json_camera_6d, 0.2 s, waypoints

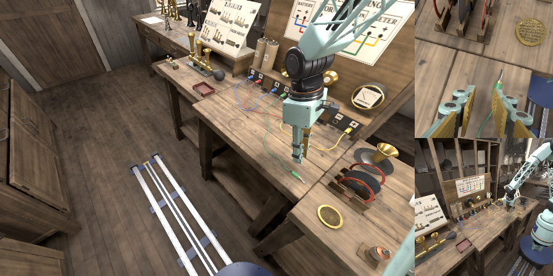R 348 62 630, 25 79 56, -70 55 -46, 29. Camera 603, 0 -66 -75
{"arm": {"position": [0.348, 0.062, 0.630], "rotation": [0.667, 0.278, -0.691, -0.701, 0.548, -0.456], "gripper": 0.029}}

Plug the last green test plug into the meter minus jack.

{"arm": {"position": [0.344, 0.086, 0.615], "rotation": [0.605, 0.311, -0.733, -0.765, 0.483, -0.426], "gripper": 0.029}}
